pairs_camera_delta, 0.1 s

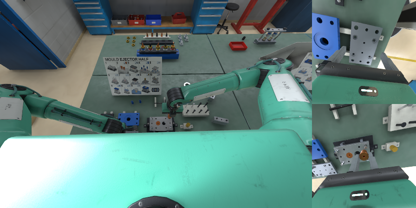R 88 70 658, -1 49 87, 100 -1 1, 29. L -198 211 660, 1 49 87, 3 87 -49, 110. Base. Head -2 61. Camera 750, 0 -48 -88

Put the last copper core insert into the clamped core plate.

R: position x=-30 y=+23 z=+2 rotation rx=-0.1 ry=-0.2 rz=+0.1 grip=-9 | L: position x=+0 y=+2 z=+4 rotation rx=+0.0 ry=-0.3 rz=+0.2 | base forward=+0 left=+0 turn_left=+0.0
